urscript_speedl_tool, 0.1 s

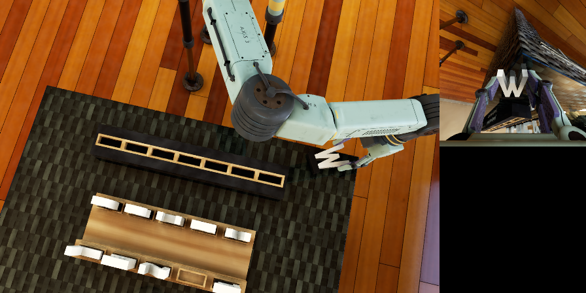R 321 986 220, -44 89 -12, 26 -1 -96, 53. Base. Camera 1745, 1 97 24, 100 -1 0

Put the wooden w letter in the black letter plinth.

speedl(in_tool([-0.014, 0.001, -0.027, 0.03, 0.12, -0.06]), a=5)
rq_move(161)
set_base([0.000, 0.000, 0.00])
